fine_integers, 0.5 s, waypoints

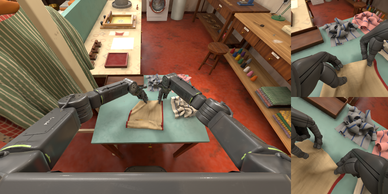R 556 -96 836, -58 20 -79, 80 -4 -60, 0, tips 12 34 106, 20 41 105, 6 41 107, -8 36 47, -18 35 43. L 563 -4 840, -42 -45 -79, -89 4 45, 26, tips 13 -20 104, 20 -59 105, 6 -59 105, -8 -34 55, -18 -34 49. Base. Head 0 54. Camera 128 0 1498, 58 0 -82, 0 -100 0
55590,-9634,83618,-18860,-16895,4255,0,1228,3396,10587,2008,4096,10521,581,4134,10700,-849,3573,4704,-1807,3461,4297,56333,-389,83997,18188,-16834,-6,2587,1281,-2037,10418,2022,-5900,10528,554,-5869,10500,-846,-3373,5515,-1848,-3366,4865,0,0,0,3,9504

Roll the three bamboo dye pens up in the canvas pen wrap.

55592,-9620,83625,-18880,-16899,4246,0,1351,5107,10094,1751,3327,10231,442,3271,10264,-849,3561,4712,-1751,3385,4359,55150,-260,84004,18119,-16634,-603,4223,1271,-1057,10418,2025,-6814,10528,557,-6846,10505,-851,-3374,5518,-1770,-3316,4990,-11,4,-2,24,9499
